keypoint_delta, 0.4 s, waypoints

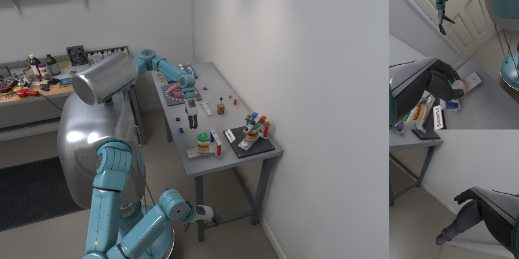R -10 851 457, -9 100 -2, 96 9 28, 96, tips 15 -12 123, 21 106 124, 4 106 125. L -45 804 990, 0 100 0, -31 0 95, 24, tips 15 -26 125, 25 -64 126, 6 -66 125. Base. Camera 963, -2 65 76, 100 4 0

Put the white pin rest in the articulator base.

R500500500 L492568435508501487492501513t503485496i498509497m500506498 B500500500
